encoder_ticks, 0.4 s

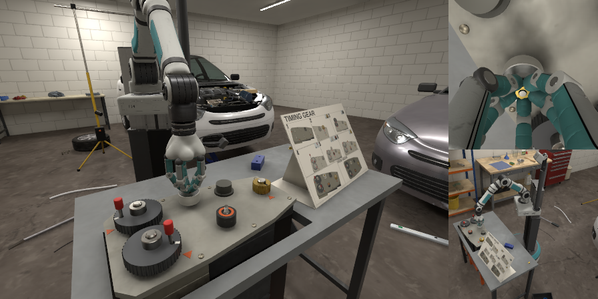R joints -18 45 93 0 41 74, 611 177 102, 0 0 -100, 56 -83 0, 11, tips 0 -14 145, 12 -4 146, 8 10 146, -7 12 146, -14 -5 146. Torso joints 745. Base. Camera 1138 197 385, -93 14 -33, 16 99 -2
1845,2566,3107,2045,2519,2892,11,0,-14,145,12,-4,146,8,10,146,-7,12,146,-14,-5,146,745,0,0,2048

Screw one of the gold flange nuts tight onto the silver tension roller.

1847,2563,3111,2049,2516,3447,0,0,-5,140,-4,2,136,-3,-2,136,1,-5,135,3,0,135,746,0,0,2048
